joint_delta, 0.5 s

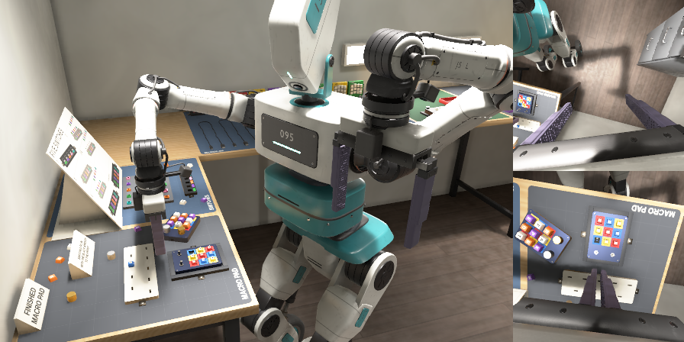R joints 109 26 -110 93 -73 78 -94, 476 -111 858, -1 0 -100, 41 91 0, 10. L joints 3 135 16 94 137 -101 14, 343 398 1126, 0 0 -100, 0 100 0, 128. Torso joints 267. Base. Camera 857 723 1492, -58 -69 -43, -76 65 -1

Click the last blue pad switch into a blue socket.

R459494503332495525349501 B500500500
